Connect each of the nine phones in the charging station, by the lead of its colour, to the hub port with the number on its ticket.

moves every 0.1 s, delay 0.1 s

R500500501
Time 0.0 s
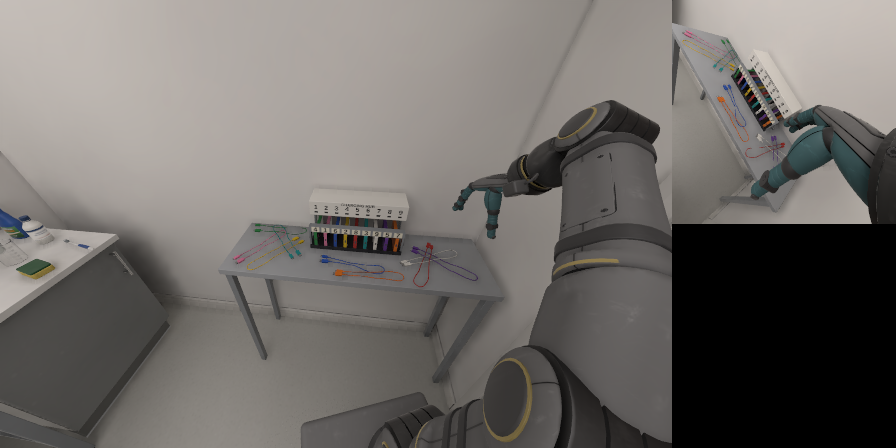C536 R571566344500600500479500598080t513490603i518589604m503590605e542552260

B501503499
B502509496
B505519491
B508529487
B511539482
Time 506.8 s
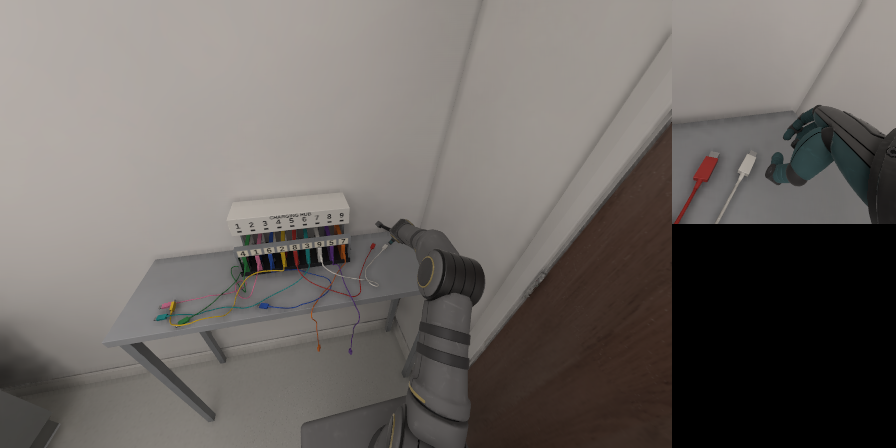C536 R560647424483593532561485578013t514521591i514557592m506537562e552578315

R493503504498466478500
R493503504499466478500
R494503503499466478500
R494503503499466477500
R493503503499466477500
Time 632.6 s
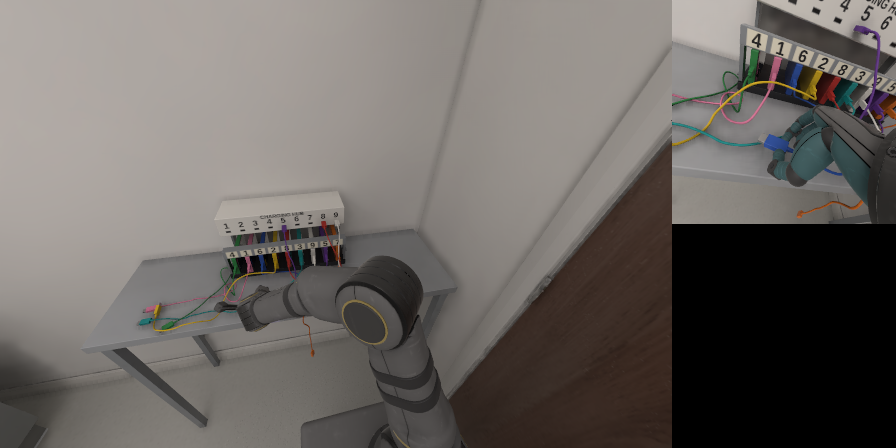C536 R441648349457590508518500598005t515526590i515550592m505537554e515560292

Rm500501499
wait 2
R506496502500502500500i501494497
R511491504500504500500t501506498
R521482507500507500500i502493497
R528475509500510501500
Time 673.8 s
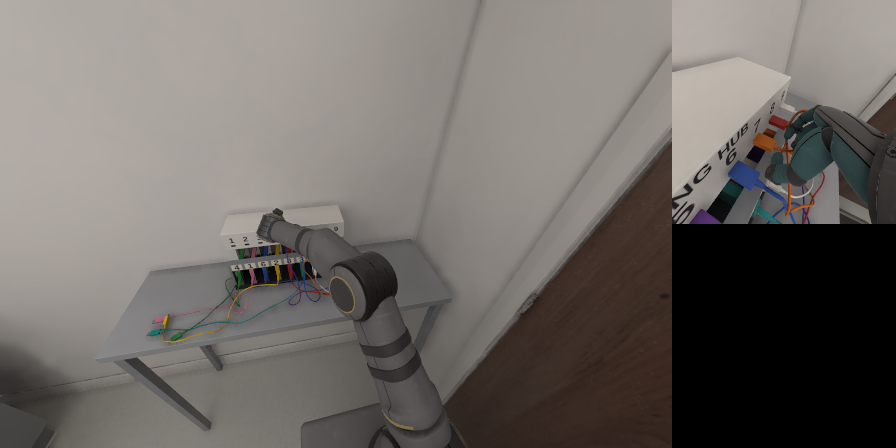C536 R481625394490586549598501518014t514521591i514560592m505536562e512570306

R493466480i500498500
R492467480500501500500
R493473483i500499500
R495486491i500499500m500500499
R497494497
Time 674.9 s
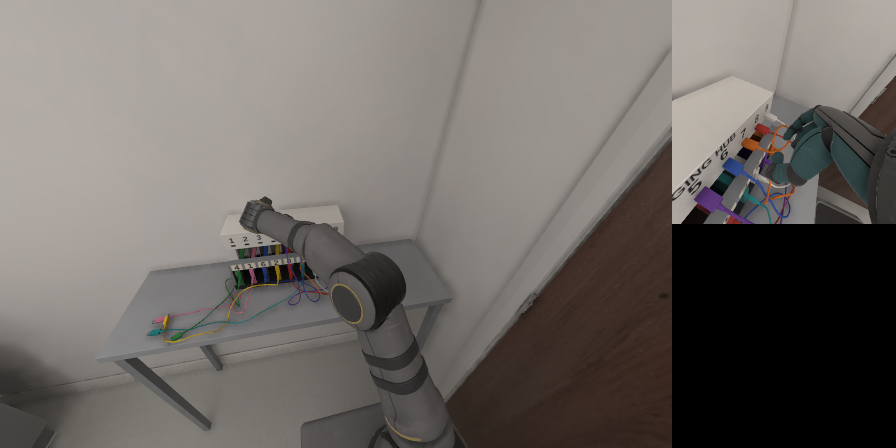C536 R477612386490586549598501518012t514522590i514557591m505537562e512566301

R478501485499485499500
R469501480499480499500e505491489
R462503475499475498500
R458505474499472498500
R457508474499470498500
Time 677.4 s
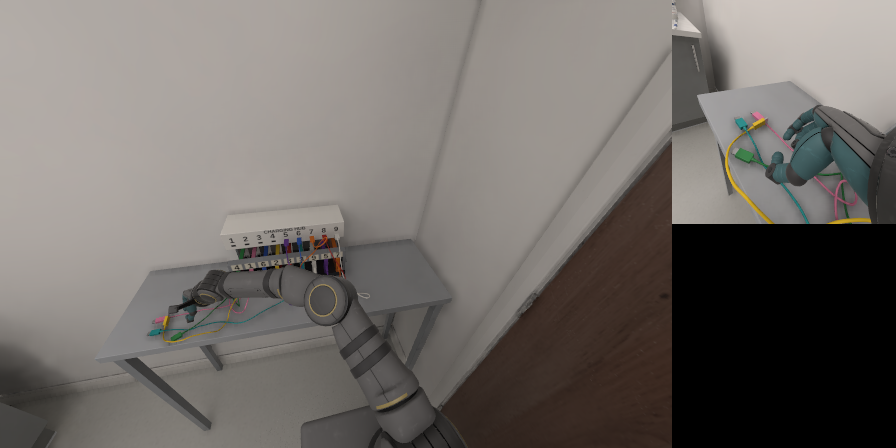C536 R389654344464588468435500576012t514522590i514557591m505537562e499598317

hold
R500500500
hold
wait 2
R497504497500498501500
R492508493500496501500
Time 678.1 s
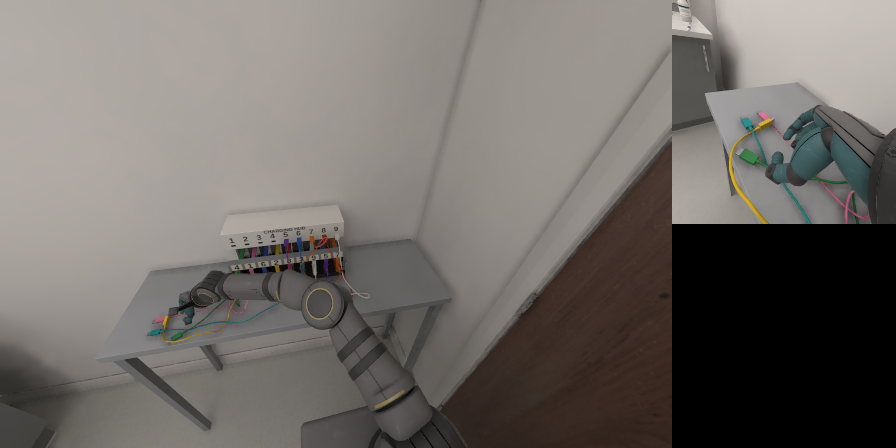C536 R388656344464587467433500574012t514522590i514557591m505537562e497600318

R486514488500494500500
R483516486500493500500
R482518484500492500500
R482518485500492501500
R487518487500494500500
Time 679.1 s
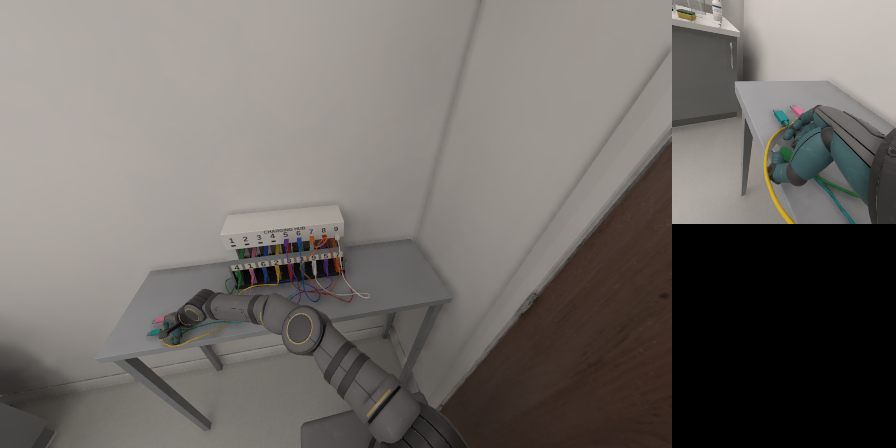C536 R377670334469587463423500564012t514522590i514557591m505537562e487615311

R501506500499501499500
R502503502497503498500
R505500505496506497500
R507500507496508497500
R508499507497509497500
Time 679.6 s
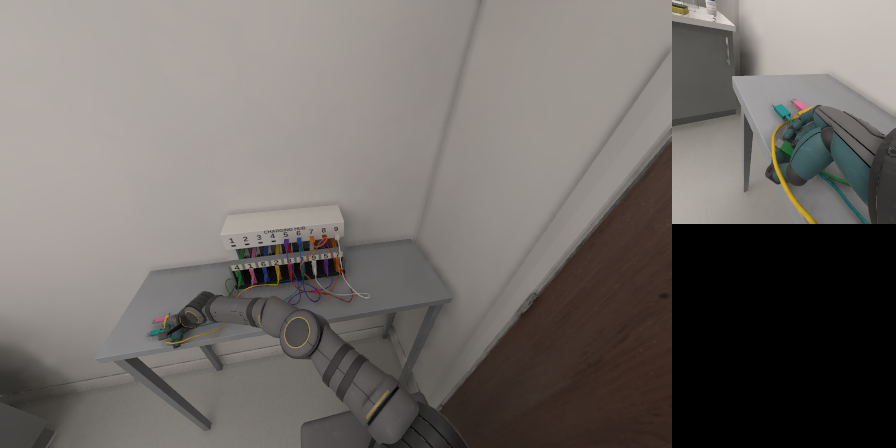C536 R378671334469587461427505568012t514522590i514557591m505537562e486615311

R508499508499509498500
R508500506501508500500i500501500m500500501e507489507
R507500505502507502500
R505501503503504503500
R503501501504502504500
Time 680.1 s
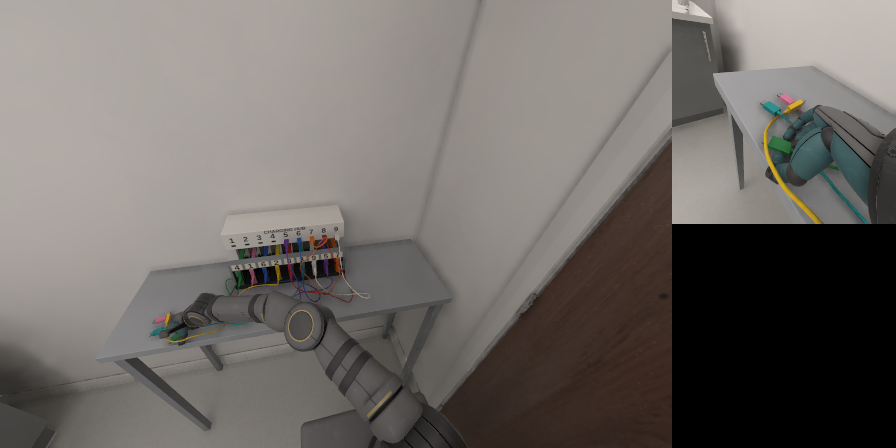C536 R381672337465587466435504576012t514522591i515557591m505537563e489610313

Ri499501501
Rt500499500
hold
hold
Rt500504500i500496500
hold
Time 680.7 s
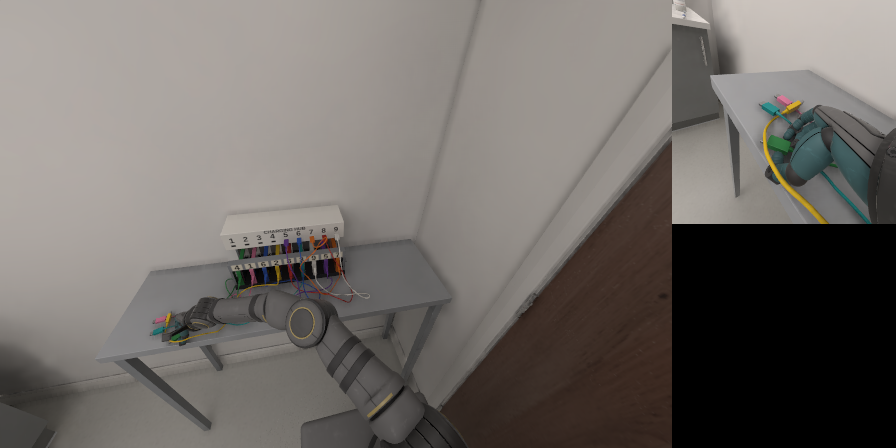C536 R381672337462587468436500577012t515522590i514557591m505537563e490609313

Ri500495500
Rt500503500i501495500
hold
hold
Rt499500499i500498499m500500499
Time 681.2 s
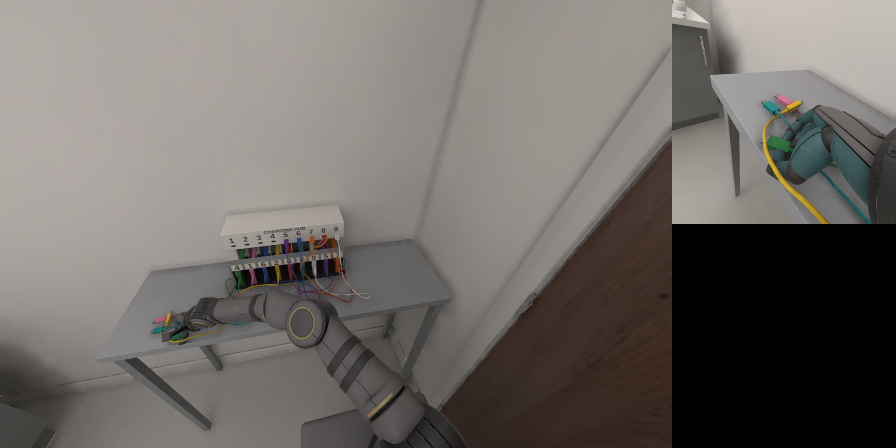C536 R381672337462587468436500577006t515526590i515552592m505537563e490609313

Rt500505498i501494497m500500497
Rt501509496i502490495
Rt501510496i502490495m500500497
R501499501m500500497
R501496502i501490495
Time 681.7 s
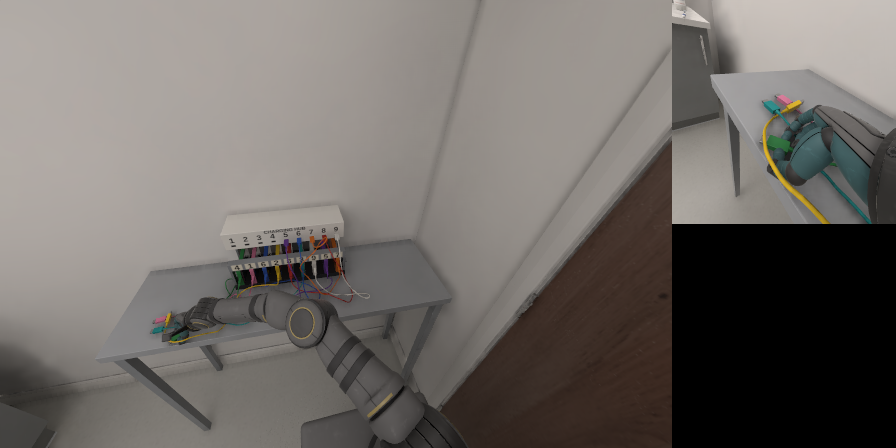C536 R381672337463587468436500576005t515526590i516551591m505537559e490609313

R502493504t500508497i500491496m500500497
R503488506500500501500t500505498i500494497
R504484508t500504498i501494498m500500497
R504481511
R505481513m500500498
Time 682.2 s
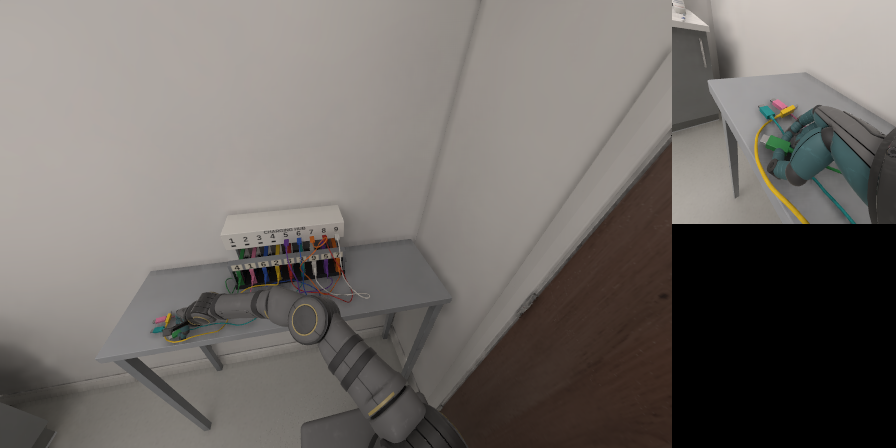C536 R382667340462587468436500576005t515526590i515550592m505537555e491607315

R505484512m500500498
R504488509
hold
hold
hold
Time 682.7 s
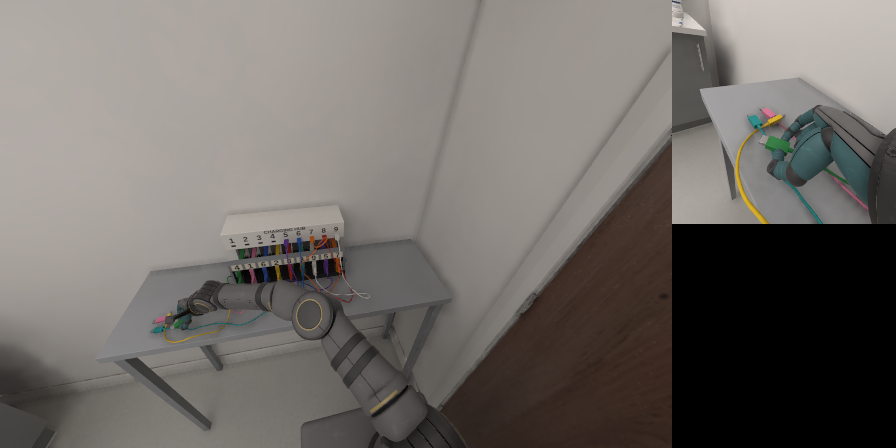C536 R383663343462587468436500576005t515526590i515550592m505537553e493606316

R503494501500503500500
R507488502500507500500t500506498m500501499
R513477505500512499500i501494497
R519469508501517499500
R524463511501522499500
R528462511501525499500
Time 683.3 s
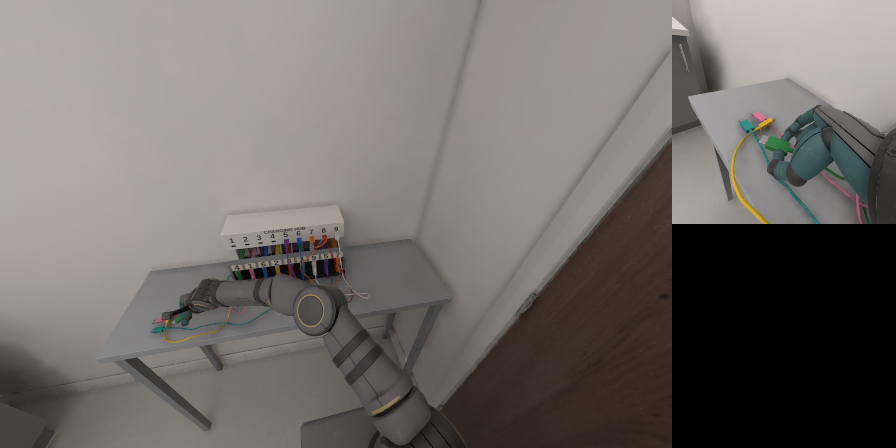C536 R387655345458587475448500585005t515526590i516550592m505538552e496592312

R532465511501527499500t501507497i501493496e511456478
R534469510501528499500t501508497i501492496
R536473510501529499500t501510496i501491495
R536476509500530499500t501511495i502490494
R537477509500530499500t501512494i502489493
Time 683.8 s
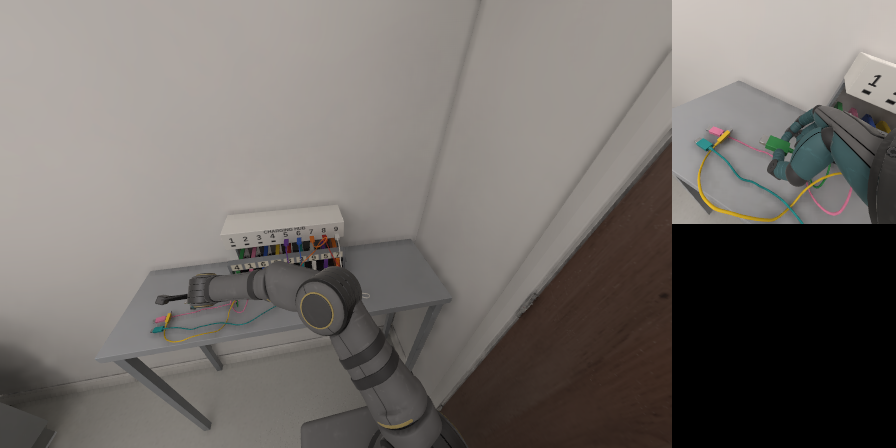C536 R401641351453588495487499599005t515526590i515550592m505538552e500575303

R537478509501530499500i502488493
R537479509501530499500
R537481509501530499500
R537483511500530499500
R537486512500530500500
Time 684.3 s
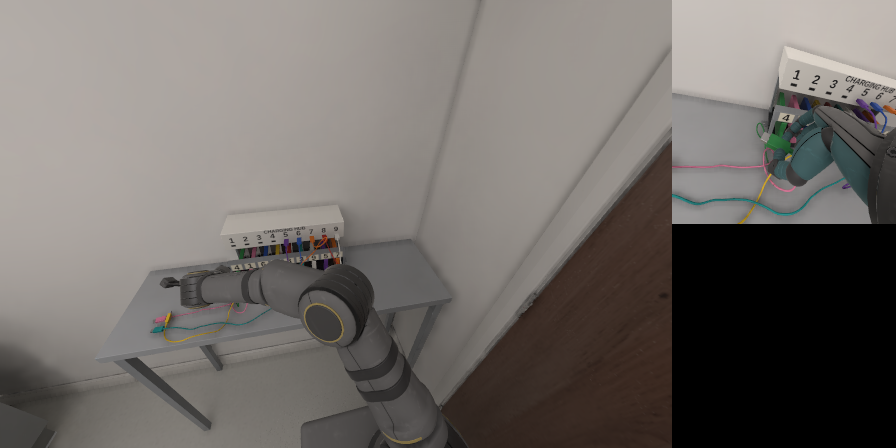C536 R417632356456588517532497595005t514527590i515550592m505538552e502568296

R537490513500531500500
R537492513501531501500
R537493514501531501500
R536494514501530501500
R535494514501529501500t502510496i502490494e496507507
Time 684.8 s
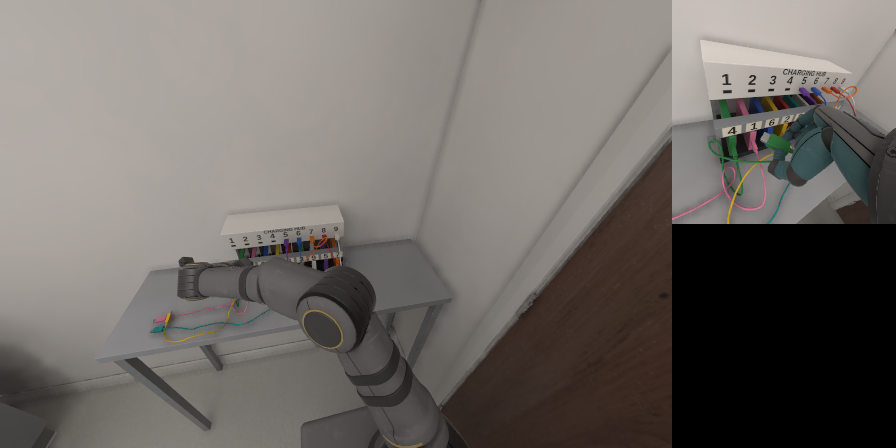C536 R434627362467587536571498570005t514527590i515550592m505538552e502568295

R532495512501527500500t501506498i501493497e496508508
R525496510501521500500t501505498i501494497
R518496507501515500500
R510498504
R505499502500503500500
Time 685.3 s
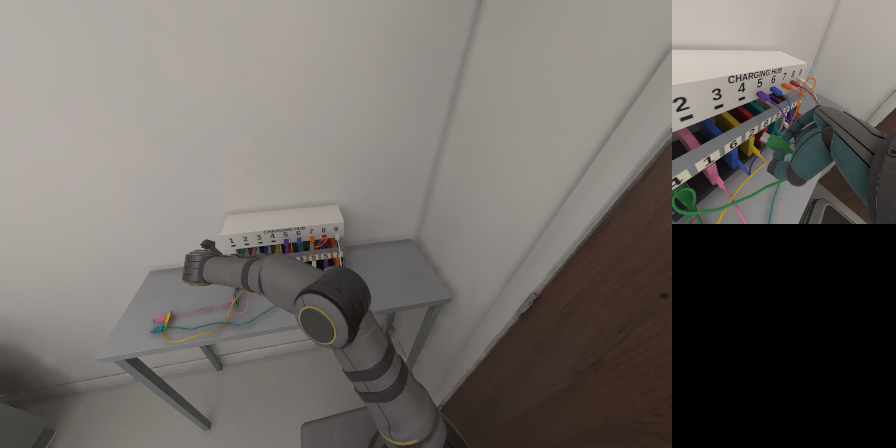C536 R445625367481586547591498542005t515526590i515550592m505538552e500570297

hold
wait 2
R501499500
R502499500
R503499500 B500502500
R505499501 B501504500
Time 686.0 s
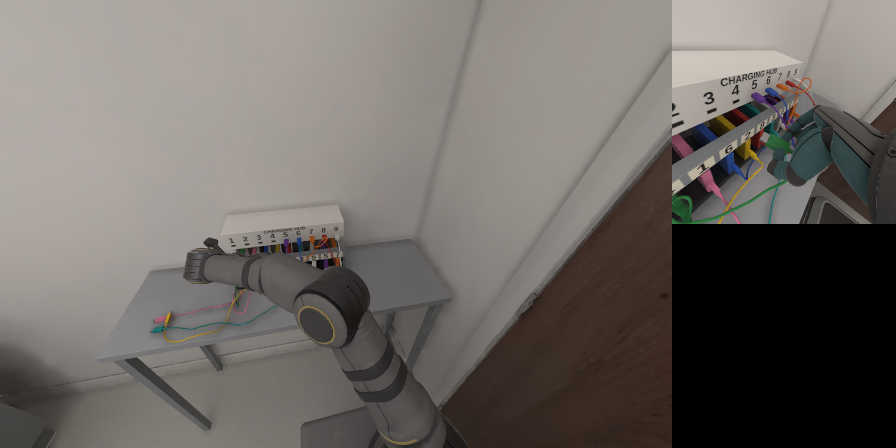C536 R446625367481586547591497541005t515526590i515550592m505538552e501570297

R506500501 B501506500
R508500501 B501507500
R510500500 B501508500
R512499500 B502509500
R513499501 B502511500
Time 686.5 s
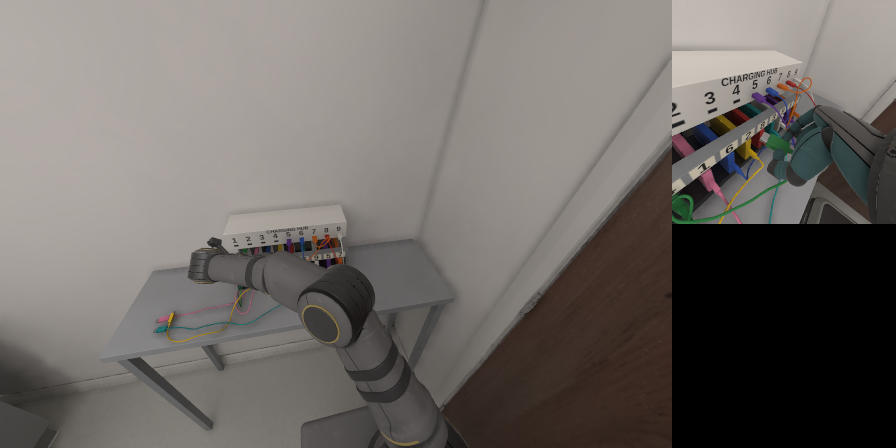C536 R449625367481586547591497541005t515526590i515550592m505538552e502568297

R515500502 B502512500
R515499501 B502513500
R517500500 B503514500
R519499501 B503516500
R519500501 B503516500
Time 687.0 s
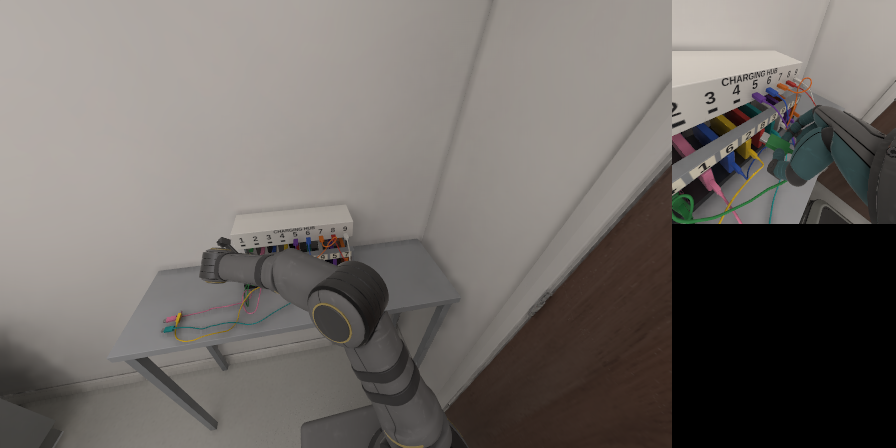C536 R455625367481586547591498541005t515526590i515550592m505538552e506564295

R519499501 B503517500
R521499501 B503517500
R521500501 B503518500
R521500501 B503518500
R521499501 B503518500
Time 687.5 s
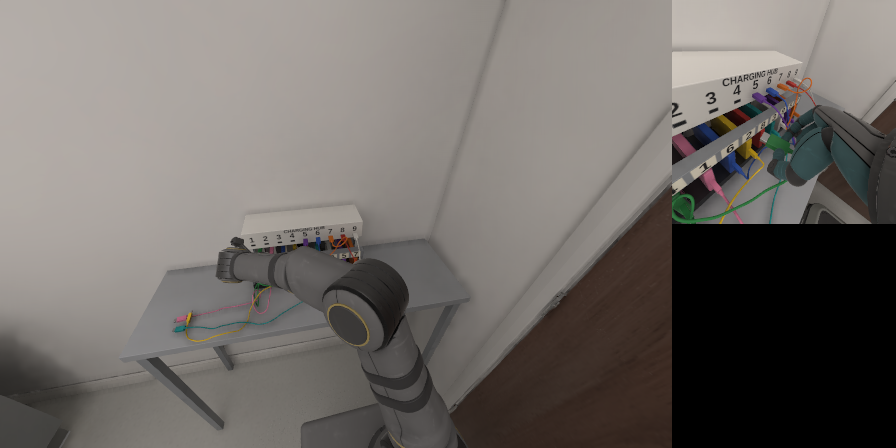C536 R464625368481586547591497541005t515526590i515550592m505538552e511561292

R521499501 B503518500
R521499501 B503518500
R520500501 B503518500
R520500501 B503517500
R520500501 B503516500
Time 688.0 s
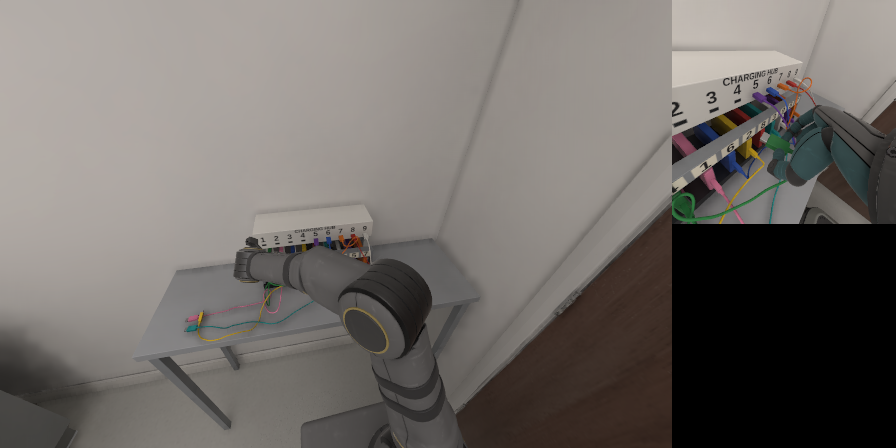C536 R473625368481586547591497541005t515526590i515550592m505538552e516558288

R519499501 B503515500
R518499501 B503515500
R517499501 B503514500
R515500500 B502513500
R514500501 B502512500
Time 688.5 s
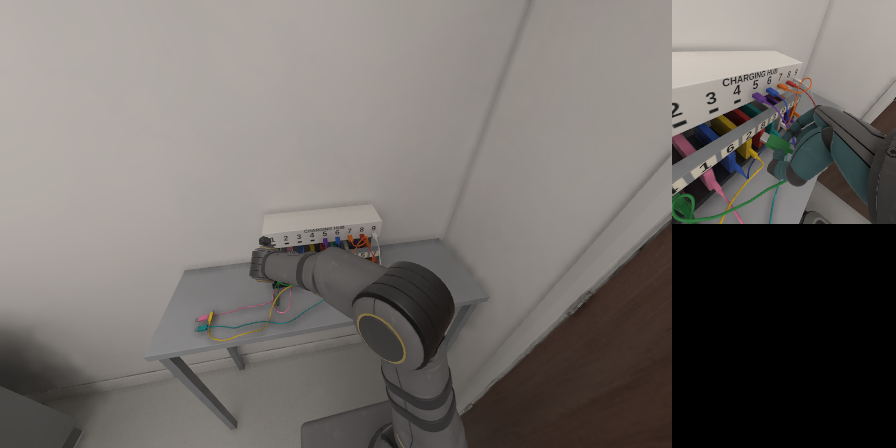C536 R480625368481586547591497541005t515526590i515550592m505538552e520556285

R514500501 B502511500
R512500501 B502509500
R510500501 B501508500
R508499500 B501506500
R506499500 B501505500
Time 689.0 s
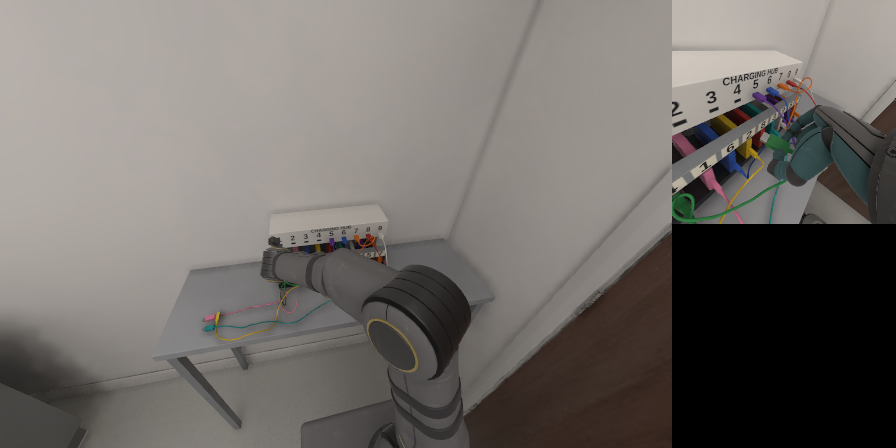C536 R485625368481586547591497541005t515526590i515550592m505538552e522555283

hold
R504500501 B500502500
hold
hold
hold
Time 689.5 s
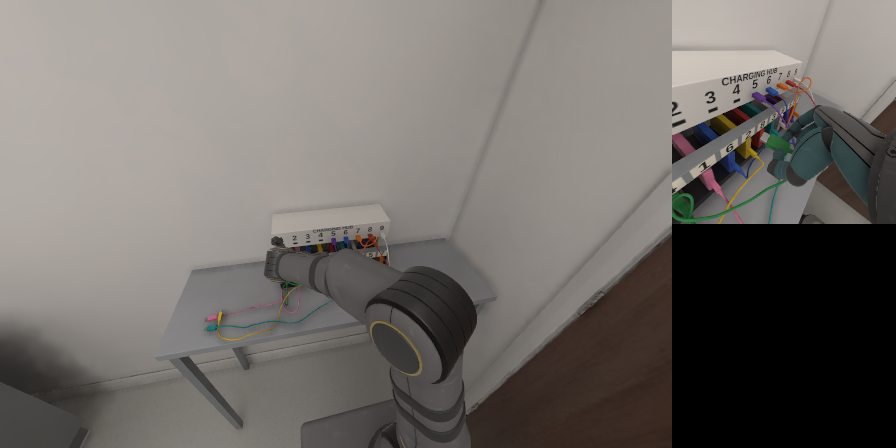C536 R486625368481586547591497541005t515526590i515550592m505538552e523554283

R503500506498504499500
R505501512496508498500t500504499i501495497
R509502522492514497500
R510504529490517496500t500503499i501496498m500500501
R509504533490517496500
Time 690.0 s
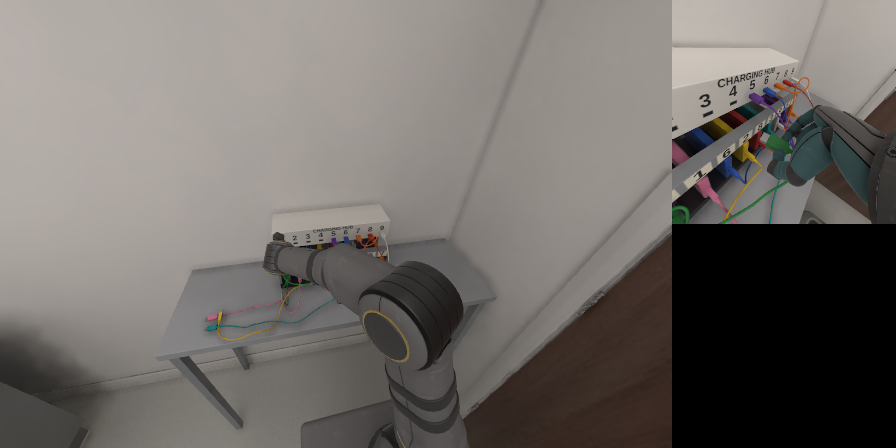C536 R488626373488589543595497531005t515526590i515550592m505538552e519558291

R506505533492514496500t500504499
R503505532495511497500t500505498i501495497
R502505531496508498500
R501505526497506499500t500506498i501494497
R500503519498504499500
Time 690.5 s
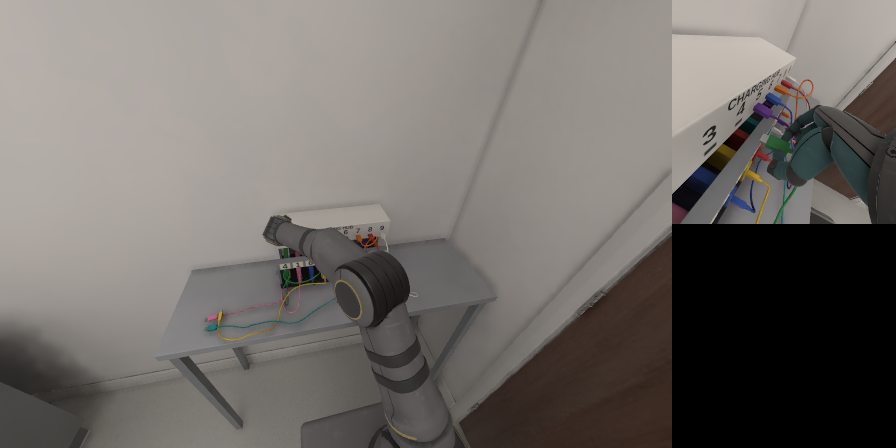C536 R491628386500594534599495513005t515526590i515550592m505538553e512570306

R500502511t500507498i501493497m500500499
Rt501504499i501495498
Rt500503499i500497498m500500501
R501499500m500499502
hold
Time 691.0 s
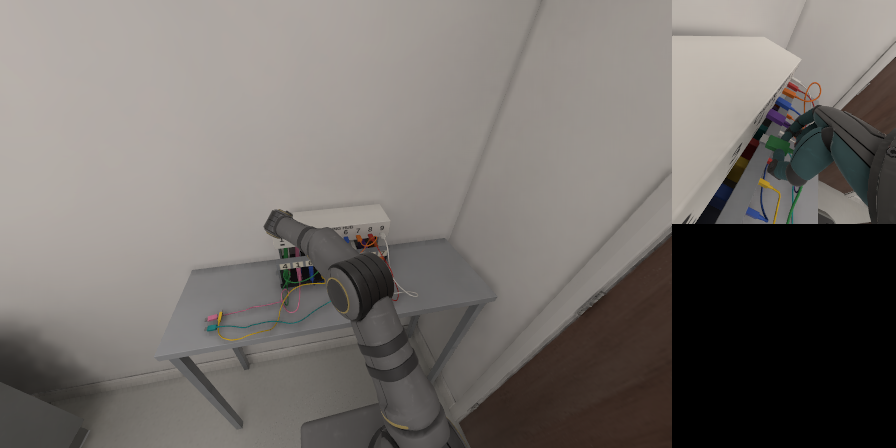C536 R491629390502594533599494510005t515526590i515550592m505538553e511573308

Rm500499502
hold
hold
R501499501502500501500
R501499501503500502500
R501499502505499503500
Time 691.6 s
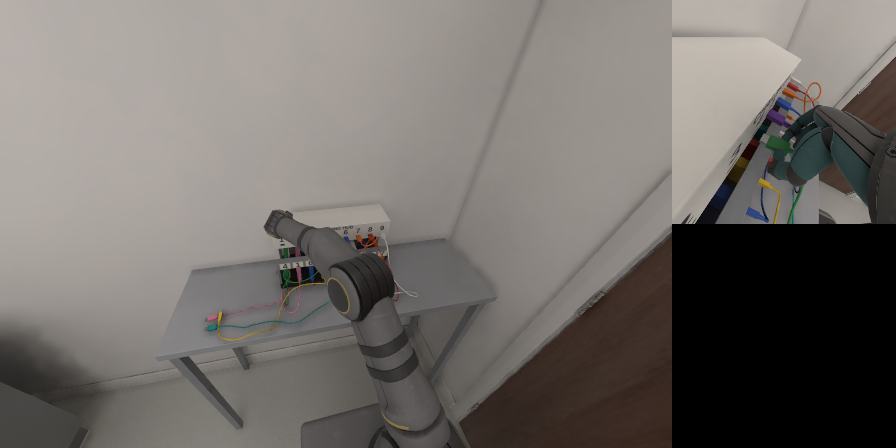C536 R491629390501594535599495510005t514526590i515550592m505537555e511572308

R501500502506499503500
R500500503507499503500
R500500502506499503500
R500499502506499503500
R500499502505499503500
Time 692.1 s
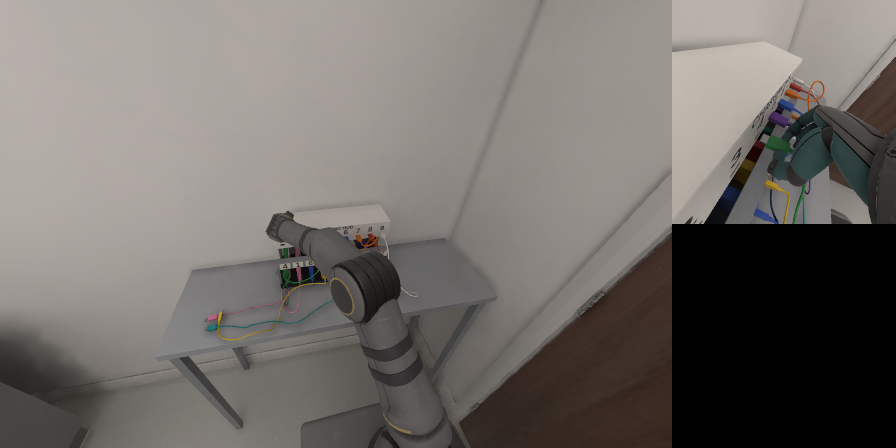C536 R490629391497590543599498512005t514526590i515550592m505537555e512569305

hold
hold
R501500500
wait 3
R501500501500500501500t501503499
R500500502500500502500
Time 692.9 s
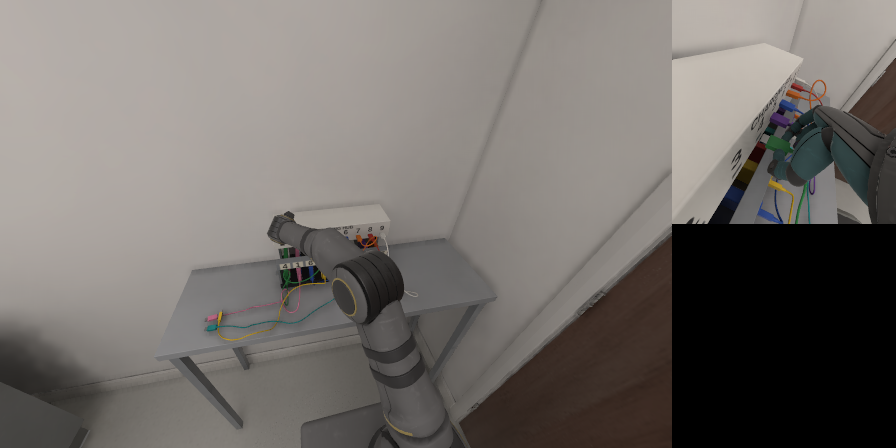C536 R490629392495589546599500512005t514526590i515550592m505537555e513568305

R500500503
R500500503
R501500504500500501500
R501499503t500504499m500501499
hold
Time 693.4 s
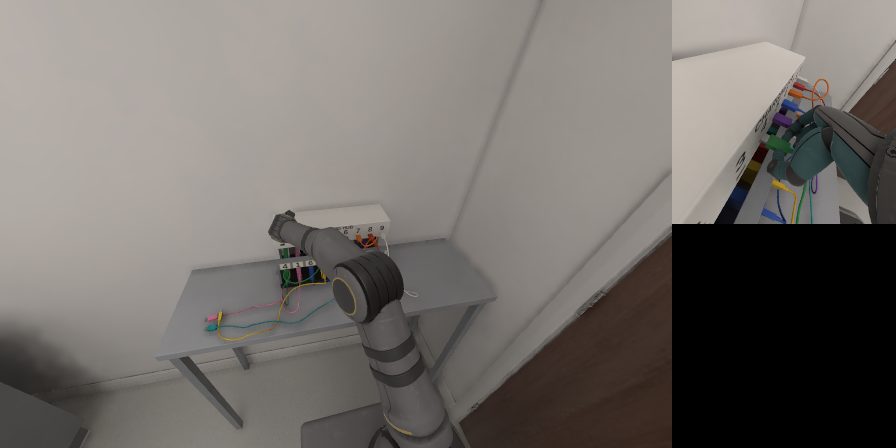C536 R490629393493589546599502512005t515526590i515550592m505537555e513569305

R500499502
hold
Ri501495498
R501500501t501505498
Ri501494498m500500499
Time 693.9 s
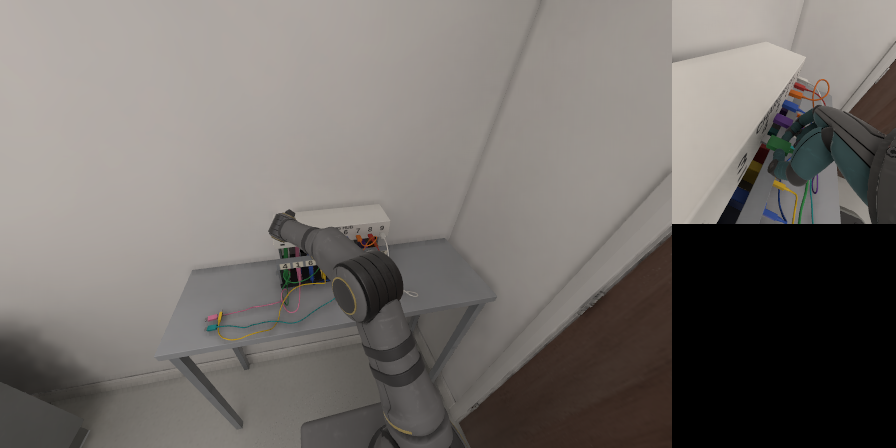C536 R490629393493589546599502512005t514526590i515551592m505538555e513569306

Rt501506497i501493497
Rt501507497m500500498
Rt501508497i501492496
Rt502509496i502491495
R500500501t502510495i502489494
Rt502511495
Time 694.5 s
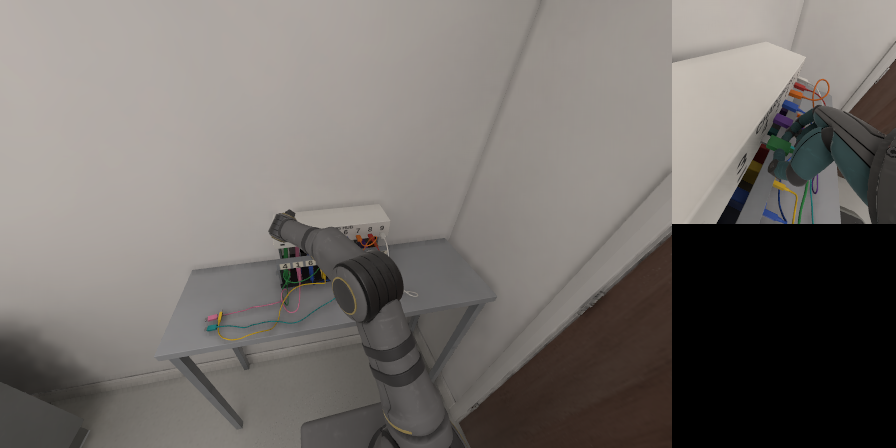C536 R490629393493589546599502512005t514526590i515550592m505538553e513569305

R500500503
R500500504
hold
hold
hold
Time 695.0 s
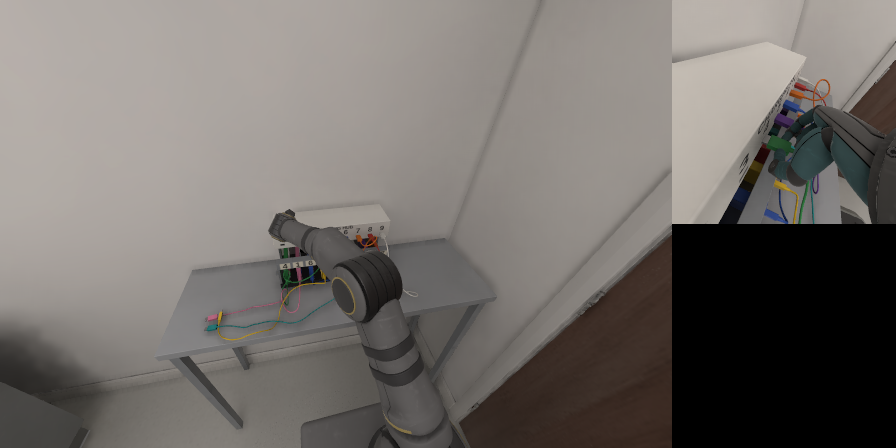C536 R490629394493589546599502512005t514527590i515550592m505538553e513570306

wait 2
Rt503517491i504483489m500500501
Rt505525484i506476481
R500501504t505526483i506476480
R500501505i506475480
R500501506i506475479m500500499
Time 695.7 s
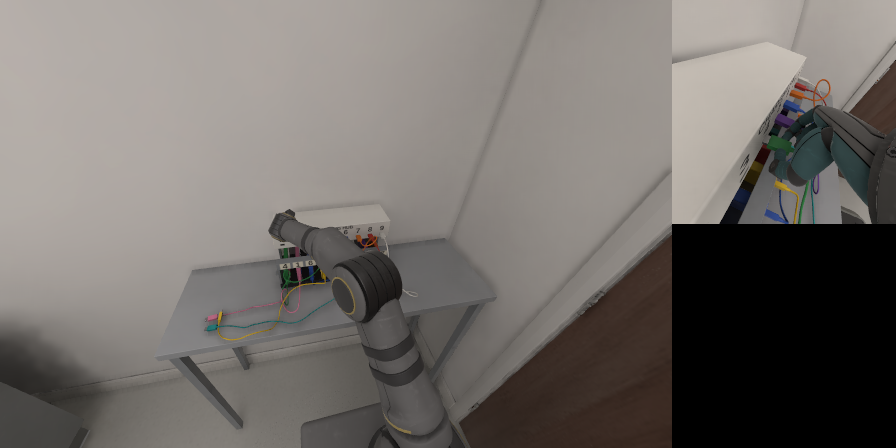C536 R489629394493589546599502512004t513527590i515550592m505538553e512570306

R499500507
R499500508
R499500509
R499501510
R499501511
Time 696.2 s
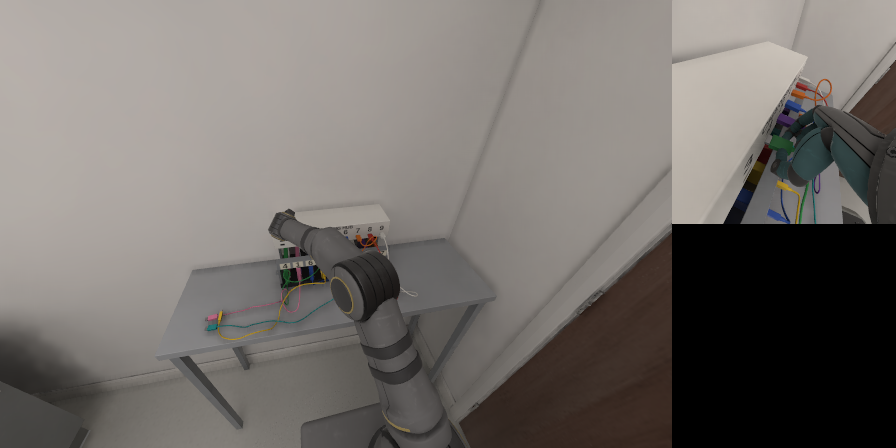C536 R489629395493589546599502512003t512528589i515551592m505538552e512571308

hold
R499501509
hold
hold
R500500507
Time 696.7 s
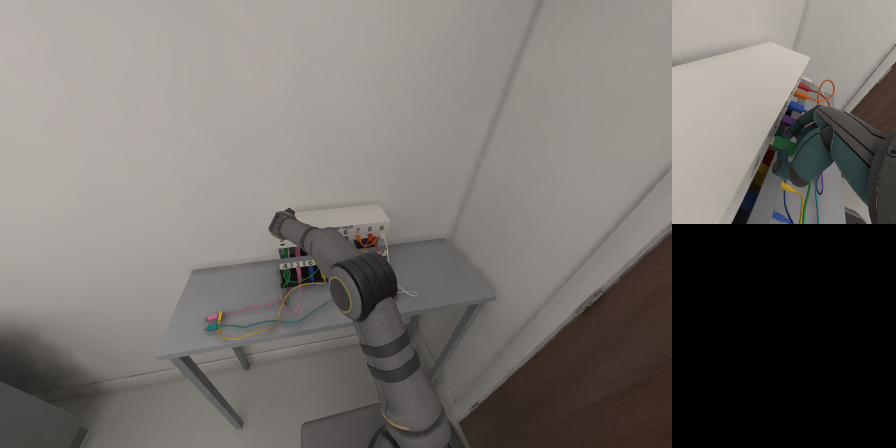C536 R489629397492589546599502512002t510529589i515550592m505538552e511572309

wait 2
R500501508t508525481i506474478
R499501509i507474478
R499501510t509526481
R499501511
hold
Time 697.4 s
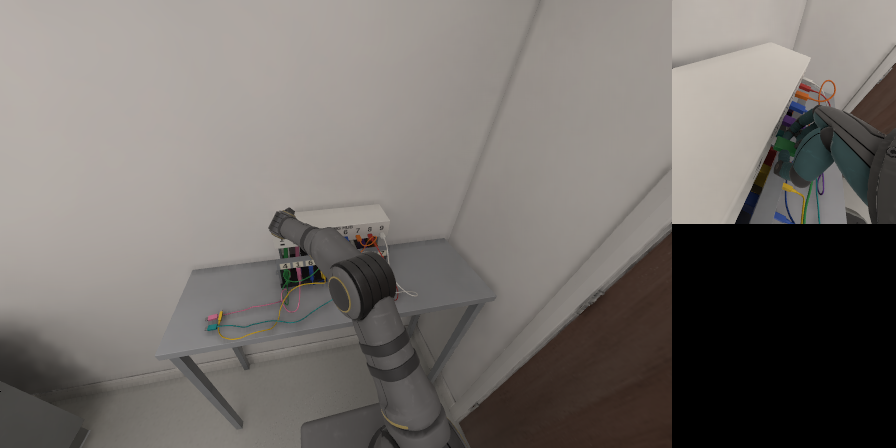C536 R488629398492589546599503512002t509529589i515551592m505538552e511573310

R500501510
hold
Rt510524483
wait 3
R500500504t505513493i503485491
R501500501500500500500t501500500i500499500
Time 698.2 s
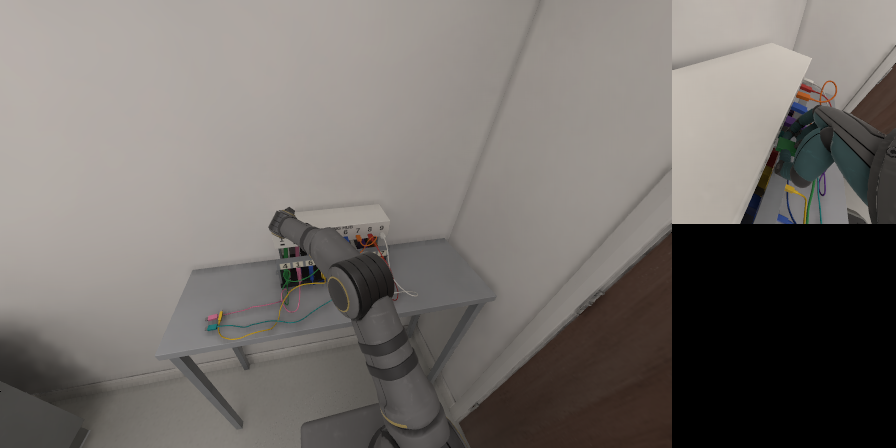C536 R489629398493589546599502511001t508530588i515550592m505538552e511573310

Rt500499500i500501500
R501501500t501499500
R502501499500499500500t501498500i500501500
R502500496501498500500t501497500i500501500
R503499491501497499500
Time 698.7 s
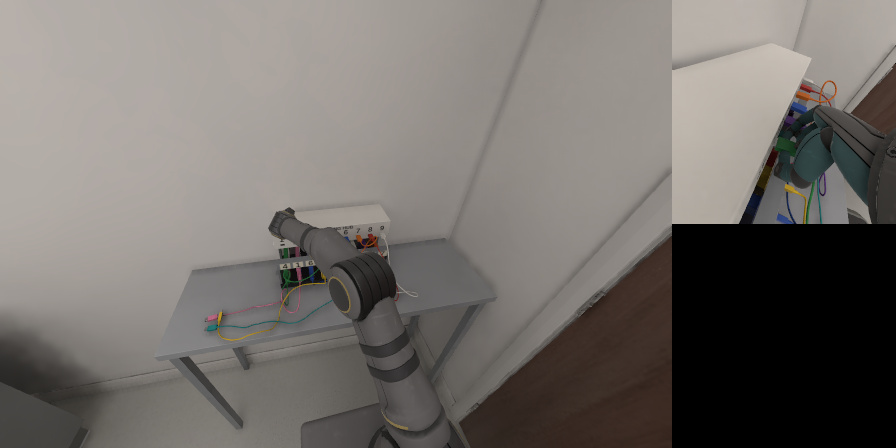C536 R489629397492588547599502512005t508527588i515553592m505538552e512571307

R503499487502496499500i500502499
R503498485502496499500
R503499485503496500500
R503499490t500501500
Rm500500501
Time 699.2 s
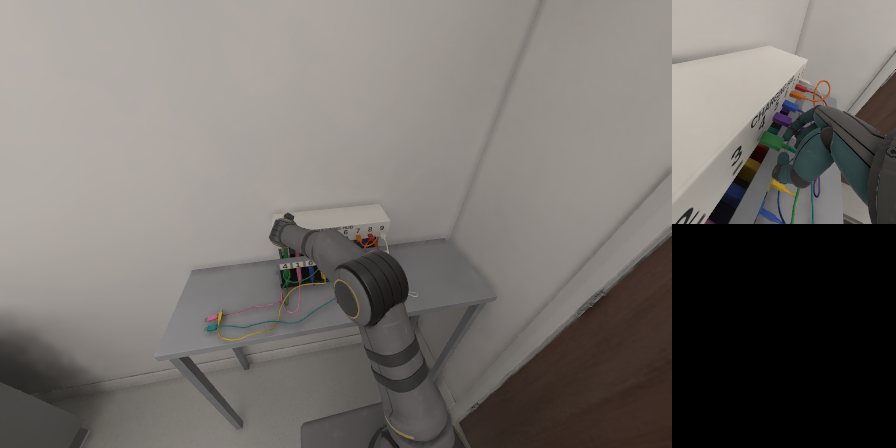C536 R490629391491587549598500518008t509526588i515554591m505538552e514566302

Rt503500501m500499505
Rt504499502
Rt505499502i500499501m500500505
Rm500500505
Rm500500505
